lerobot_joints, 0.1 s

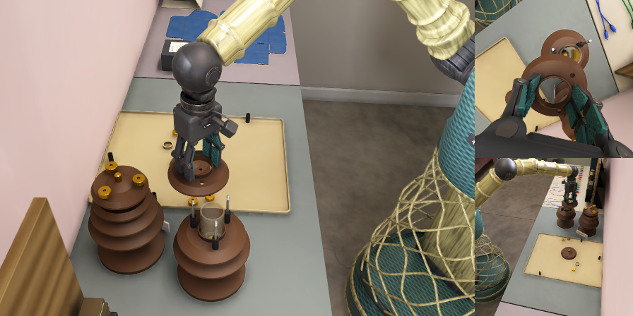R joints 135 11 21 71 -25 -69 -86, 903 -189 1113, 0 -1 -100, 97 23 0, 59. Torso joints 603. Base. Camera 1189 420 1765, -39 -62 -69, -87 49 5
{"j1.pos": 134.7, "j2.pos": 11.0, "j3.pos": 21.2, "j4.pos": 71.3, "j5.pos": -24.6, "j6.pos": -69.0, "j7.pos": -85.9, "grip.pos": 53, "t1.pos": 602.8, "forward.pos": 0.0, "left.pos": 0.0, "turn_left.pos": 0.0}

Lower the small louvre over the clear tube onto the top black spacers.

{"j1.pos": 133.8, "j2.pos": 8.0, "j3.pos": 22.6, "j4.pos": 70.2, "j5.pos": -23.1, "j6.pos": -68.7, "j7.pos": -83.2, "grip.pos": 44, "t1.pos": 602.7, "forward.pos": 0.0, "left.pos": 0.0, "turn_left.pos": 0.0}
